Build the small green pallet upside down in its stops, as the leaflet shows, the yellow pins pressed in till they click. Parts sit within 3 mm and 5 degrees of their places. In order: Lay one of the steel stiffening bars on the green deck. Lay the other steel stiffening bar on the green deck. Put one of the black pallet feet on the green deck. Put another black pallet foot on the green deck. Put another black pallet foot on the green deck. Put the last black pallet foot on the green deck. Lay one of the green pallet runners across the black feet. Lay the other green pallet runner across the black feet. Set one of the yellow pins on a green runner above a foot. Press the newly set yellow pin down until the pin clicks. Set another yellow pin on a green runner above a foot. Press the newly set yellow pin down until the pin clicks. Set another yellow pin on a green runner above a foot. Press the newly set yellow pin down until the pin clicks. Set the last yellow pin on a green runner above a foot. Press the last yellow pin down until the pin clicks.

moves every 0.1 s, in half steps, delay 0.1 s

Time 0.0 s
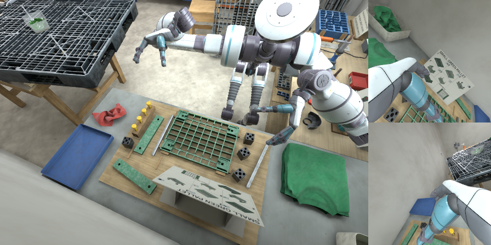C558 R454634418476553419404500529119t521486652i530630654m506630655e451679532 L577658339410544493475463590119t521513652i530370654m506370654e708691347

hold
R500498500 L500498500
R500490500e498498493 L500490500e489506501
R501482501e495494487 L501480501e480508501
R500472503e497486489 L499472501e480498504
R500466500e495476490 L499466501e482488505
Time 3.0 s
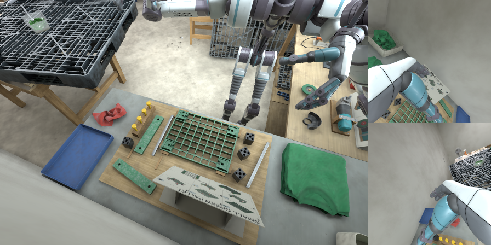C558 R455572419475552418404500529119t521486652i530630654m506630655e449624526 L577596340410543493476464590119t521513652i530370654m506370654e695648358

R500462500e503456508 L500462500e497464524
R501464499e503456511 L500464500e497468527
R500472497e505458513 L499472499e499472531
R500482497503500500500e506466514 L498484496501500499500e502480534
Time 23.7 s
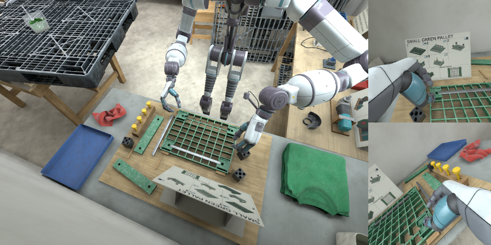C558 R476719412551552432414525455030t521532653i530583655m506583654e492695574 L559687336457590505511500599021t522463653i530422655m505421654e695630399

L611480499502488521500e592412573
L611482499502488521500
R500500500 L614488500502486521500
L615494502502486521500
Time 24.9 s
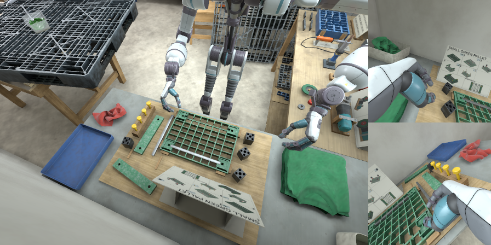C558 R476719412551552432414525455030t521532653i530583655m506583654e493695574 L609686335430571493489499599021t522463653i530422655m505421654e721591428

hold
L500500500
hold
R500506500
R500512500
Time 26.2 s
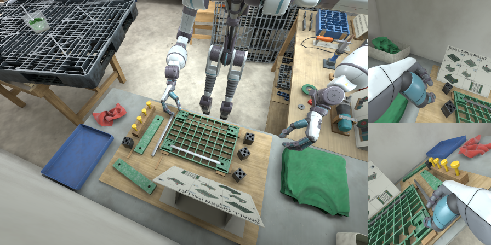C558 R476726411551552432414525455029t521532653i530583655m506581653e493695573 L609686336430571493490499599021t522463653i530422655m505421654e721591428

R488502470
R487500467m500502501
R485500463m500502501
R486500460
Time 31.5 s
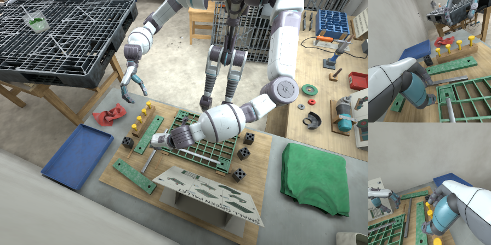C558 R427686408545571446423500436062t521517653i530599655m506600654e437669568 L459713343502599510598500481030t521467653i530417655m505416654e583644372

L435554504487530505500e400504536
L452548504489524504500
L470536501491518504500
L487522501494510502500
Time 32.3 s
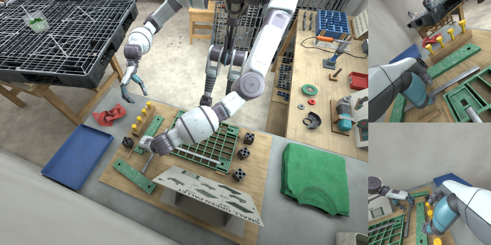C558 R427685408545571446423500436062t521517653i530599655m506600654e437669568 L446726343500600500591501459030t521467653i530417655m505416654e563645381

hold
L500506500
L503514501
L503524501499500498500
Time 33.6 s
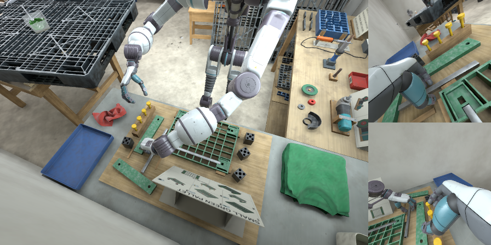C558 R427686408545571446423500436062t521517653i530599655m506600654e437669568 L446732344500600500591500459030t521467653i530418654m505416654e560647383

Li500504500m500505500
Lt500496500i500505500m500505500
Lt500496500i500505500m500505500
Li500506500m500505500
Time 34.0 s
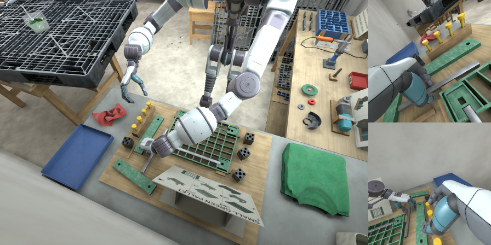C558 R427686409545571446423500436062t521517653i530599655m506600654e437669568 L446732344500600500591500459021t521463653i530420655m505422655e560647383

Lt500496500i500507500m500505500
Lt500502500i500507499m500505500
Lt500502500i500508499m500500499
Li500507499
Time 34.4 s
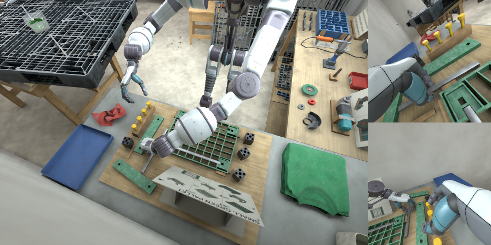C558 R427686408545571446423500436062t521517653i530599655m506600654e437669568 L446732344500600500591500459014t521461653i530426655m505427655e560647383

Lt501491498i500505498m501503499
Lt501482495i500509496m501507498
Lt502476493i500512495m501508498
Lt502478493m500507497
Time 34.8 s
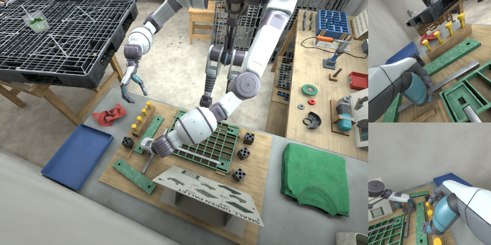C558 R427686408545571446423500436062t521517653i530599655m506600654e437669568 L446732344500600500591500459012t522461653i530429655m506429654e560647383

L502500499i499513495
L502494499
L505480502500496500500
L509462505500492500500
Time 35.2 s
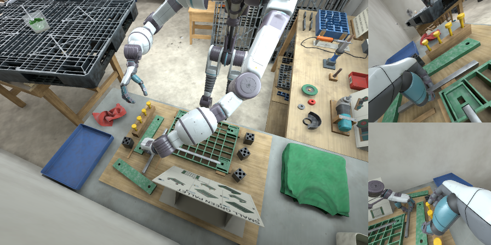C558 R427686408545571446423500436062t521517653i530599655m506600654e437669568 L446732344500600500591500459010t522460653i530429654m506429654e563647382

L523452510500484500500e573492462
L539450521500474500500e601490456
L554456528500468500500e617492458
L563464535503464501500e617494464
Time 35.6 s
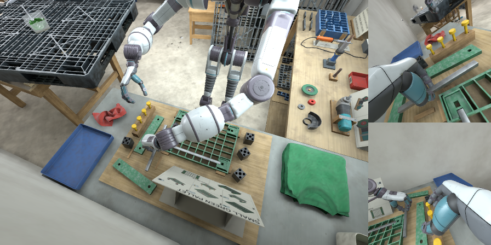C558 R427685408545571446423500436062t521517653i530599655m506600654e437669568 L452722347501600499596499473010t522459653i529429655m506429654e582645373

L569476539503462501500e614496474
L572482540503462501500e609498482
L571482538503462501500e600500490
L574490539502460499500
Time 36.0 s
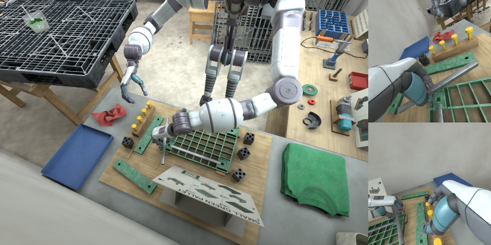C558 R427685408545571446423500436062t521517653i530599655m506600654e437669568 L465717353500600499600500497010t522459653i529429654m506429654e601644369

L574492539502460499500
L573490538502460499500
L573494538502462499500
L573496538502462499500
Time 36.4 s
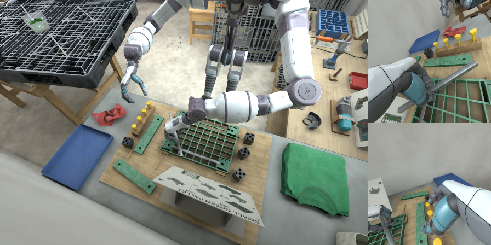C558 R427685408545571446423500436062t521517653i530599655m506600654e437669568 L480714362500600500596500526010t522459653i529429654m506429654e620648371

L573496538502460499500
L573498538500460500500
L573502538500462500500e557526529
L574504539501462497500e550522529
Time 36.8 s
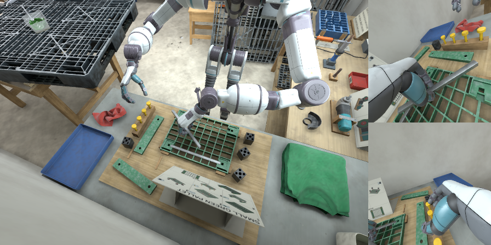C558 R427685408545571446423500436062t521517653i530599655m506600654e437669568 L496713370499600500585500553010t522459653i529429654m506429654e635655377

L573506538501462497500e547524531
L573508538501462497500e544526534
L574516539501460497500e540530536
L571518536501460497500e536528537
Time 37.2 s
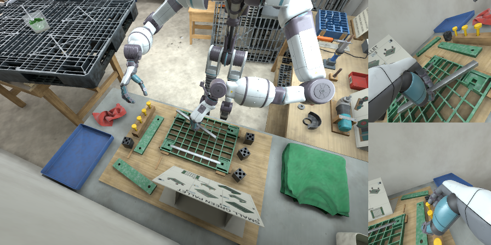C558 R427686408545571446423500436062t521517653i530599655m506600654e437669568 L514715379499600500564500577010t522459653i529429654m506429654e648661386

L563524535501464497500e529528536
L552526529501468497500t501480493m501508496
L539526521501476497500
L522520511499484498500
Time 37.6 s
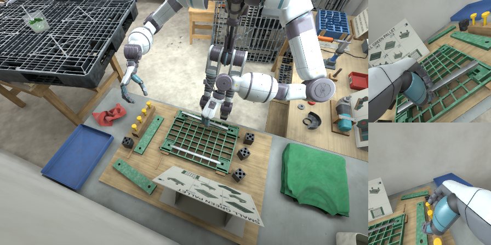C558 R427686408545571446423500436062t521517653i530599655m506600654e437669568 L526719385499600501544500590010t522459653i529429654m506429654e654666392

L510514504
L503508503501498497500
hold
hold
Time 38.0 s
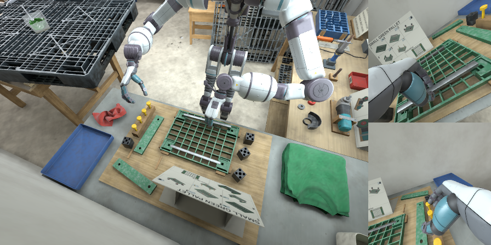C558 R427686408545571446423500436062t521517653i530599655m506600654e437669568 L529721387500600500538500593010t522460653i529429654m506429654e655668395

hold
R500500500 L500500500503502501500
L502502499503504503500
L502504499501504504500
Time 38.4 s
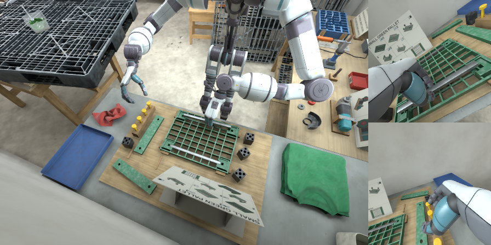C558 R427686408545571446423500436062t521517653i530599655m506600654e437669568 L529722387500600501539499592010t522460653i529429654m506429654e655668395

L502506499501504504500
L500506500
L500504500
L498506501
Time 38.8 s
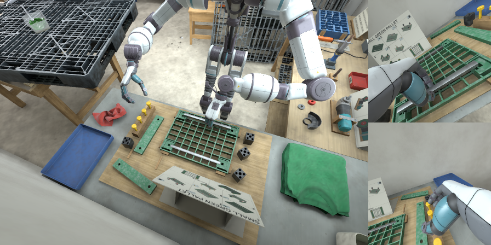C558 R427685408545571446423500436062t521517653i530599655m506600654e437669568 L529723387498600502541499591010t522460653i529429654m506429654e657667395

L500510500
L500510500
L500506500
L500502500
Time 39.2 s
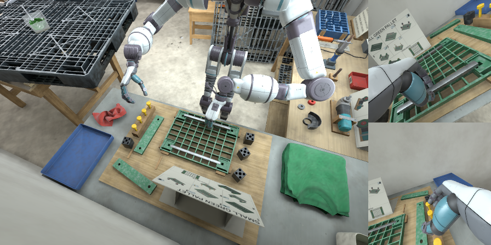C558 R427686408545571446423500436062t521517653i530599655m506600654e437669568 L529725387498600502541499591010t522460653i529429654m506429654e657668396

hold
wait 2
L500502500
L500506500
L500512500
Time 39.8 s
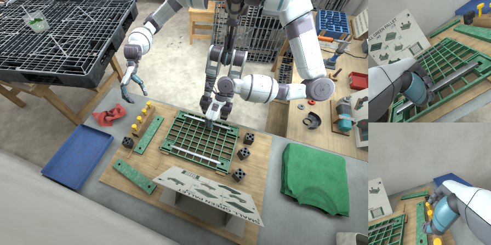C558 R427686408545571446423500436062t521517653i530599655m506600654e437669568 L529726387498600502541499591010t522460653i529429654m506429654e657668396

L500514500e500500500
L500514500e499500498
L500512500
hold
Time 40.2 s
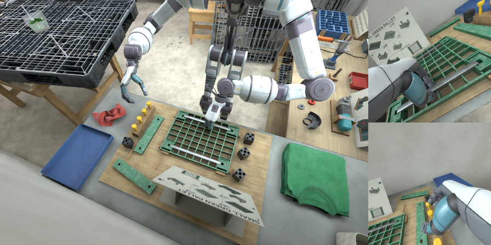C558 R427685408545571446423500436062t521517653i530599655m506600654e437669568 L529728386498600502540499591010t522460653i529429654m506429654e657668396

hold
hold
L500506500t501485496i500509497m500506498
Lt500495499i500503499m500502499
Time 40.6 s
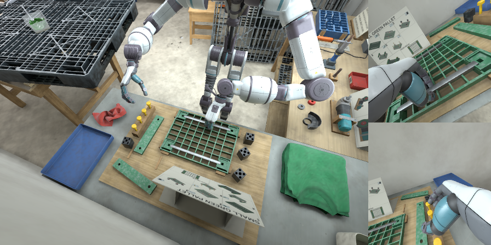C558 R427686408545571446423500436062t521517653i530599655m506600654e437669568 L529729386498600502540499591010t522460653i529429654m506429654e657669397

Lt500501500i500499500m500499500
hold
Li500499500m500498500
Lt500500499i500498500
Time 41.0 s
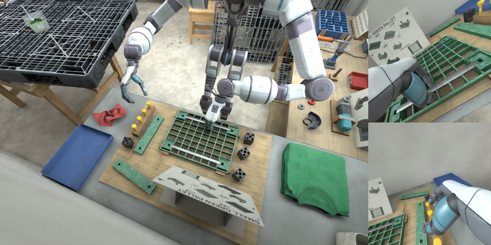C558 R427686408545571446423500436062t521517653i530599655m506600654e437669568 L529729386498600501540500591013t522463653i529428654m506429653e657669397

Lt500502499i500496500m500495500
Li500495500m500494501
Lm500494501
Lt500500501m500494502
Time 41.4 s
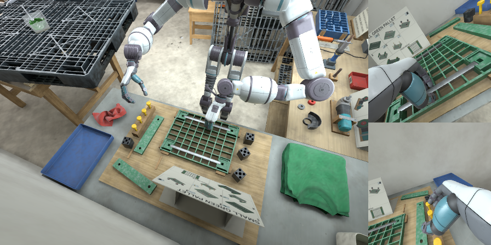C558 R427686408545571446423500436062t521517653i530599655m506600654e437669568 L529729387498600501540500591017t522464652i529425654m506428652e657669397

L500502500t500498500m500494502
L500494500t500498500
L497482499i500498501m500495502
L497466499
L500458500m500501500
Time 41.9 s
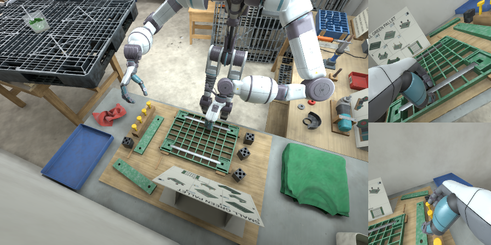C558 R427686408545571446423500436062t521517653i530599655m506600654e437669568 L529727387498600502540499591020t522463653i529423654m506422654e657668396

L502466499i500499500m500501500
L500482500t500500501
L500494500m499499500
Li501500500
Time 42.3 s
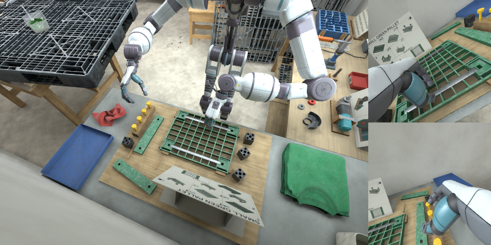C558 R427685408545571446423500436062t521517653i530599655m506600654e437669568 L529721387498600502540499591021t522463653i529421655m506422654e657667395

hold
hold
L506490498501500502500t500503500i500497500m500497500e511488496
L515478494503498507500t500506500i500494500m500494500e527478498
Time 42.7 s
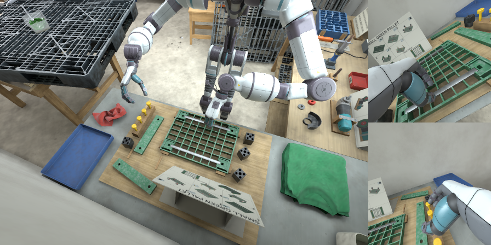C558 R427686408545571446423500436062t521517653i530599655m506600654e437669568 L529720387498600502541499591021t522463653i530421655m506421654e657667395

L533464485506496515500t500509500i500491500m500491500e561464506
L555458476508496520500t500511500i500490500m500490500e591448518
L577454465510496526500t500511500i500489500m500489500e621426529
L591458459512494530500t500511500i500489500m500489500e637408542
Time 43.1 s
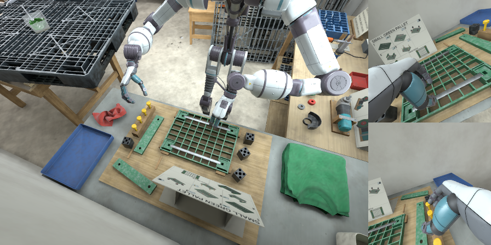C558 R427685408545571446423500436062t521517653i530599655m506600654e437669568 L537712383486599506539500592043t521473654i530410655m506410654e668659396

L601468456513494532500t500508500e639394552
L604478452513494532500e630386560
L605486450513494532500e614384564
L607492449511494532500e596386563
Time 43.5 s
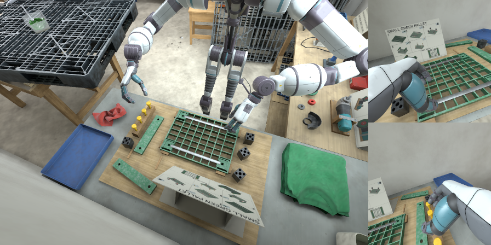C558 R427685408545571446423500436062t521517653i530599655m506600654e437669568 L558706373465592514535499594061t521483654i530401655m505401654e696638406

L609502450511494534500
L607510451511494534500
L603514450511494532500
L594526456509494529500
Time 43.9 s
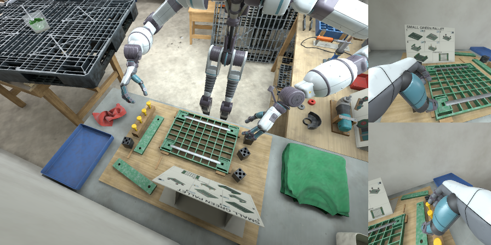C558 R427685408545571446423500436062t521517653i530599655m506600654e437669568 L582706362441578519530500595061t521483654i530401655m505401654e715613420

L575530466508494525500
L553530477506496519500
L529524486504498511500
L514514492502498506500
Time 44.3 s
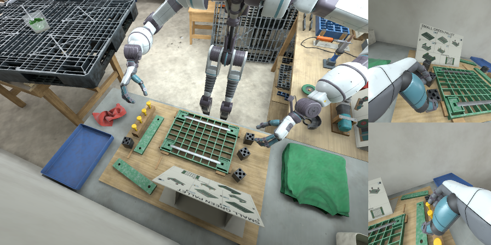C558 R427686408545571446423500436062t521517653i530599655m506600654e437669568 L594711357430568521528500596061t521483654i530401655m505401654e717611424

hold
hold
hold
L500502500
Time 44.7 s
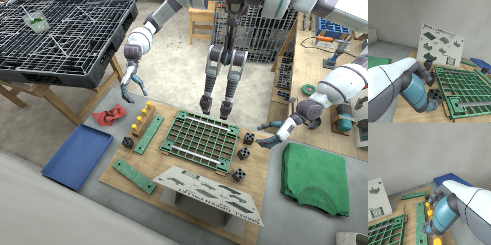C558 R427685408545571446423500436062t521517653i530599655m506600654e437669568 L594712356429567521527499596061t521483654i530401655m505401654e717613424

L500502500
L496506501
L491512504
L483524505
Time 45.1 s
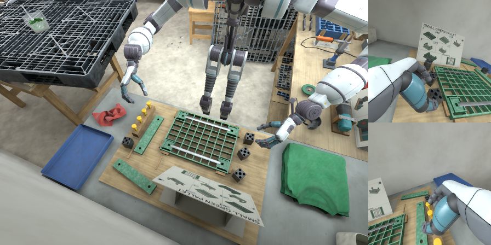C558 R427685408545571446423500436062t521517653i530599655m506600654e437669568 L594713357429567521527499596061t521483654i530401655m505401654e717613424

L478532504
L473538507
L473540507
L474536506498500501500
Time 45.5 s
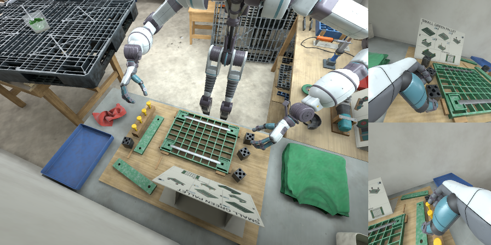C558 R427686408545571446423500436062t521517653i530599655m506600654e437669568 L589720358429567521527499596061t521483654i530401655m505401654e715621424

L481528506
L489516504
hold
hold
